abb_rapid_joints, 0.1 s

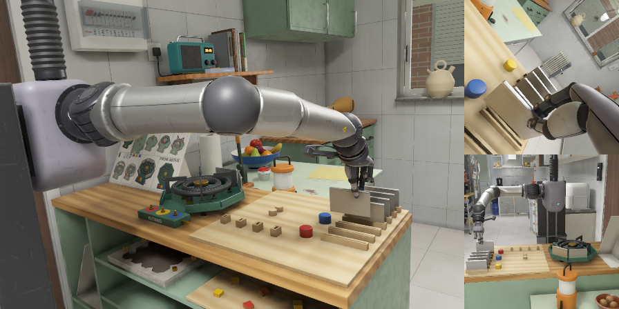R joints 125 85 39 82 -75 -33 -14, 507 -477 112, 9 0 -100, 100 4 9, 0, tips 13 33 104, 20 43 105, 7 43 105, -8 34 49. Torso joints 837. Base. Camera -287 -789 390, 74 65 -20, 65 -76 -8
MoveAbsJ [124.6,85.1,39.3,81.6,-75.5,-33.1,-13.8], vmax, fine, tool0;
g_MoveTo 0.0;
Set_thumb [13.2,32.7,104.4];
Set_index [19.7,43.1,105.2];
Set_middle [7.2,42.9,105.2];
Set_ring [-8.0,33.9,48.8];
Set_torso [837.3];
Set_base [0.0,0.0,0.0];

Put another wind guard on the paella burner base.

MoveAbsJ [127.8,88.3,40.4,88.1,-81.2,-36.7,-10.1], vmax, fine, tool0;
g_MoveTo 0.2;
Set_thumb [14.9,51.6,96.2];
Set_index [17.2,33.5,101.2];
Set_middle [4.5,33.1,99.7];
Set_ring [-8.0,34.9,47.9];
Set_base [-0.1,0.2,0.0];
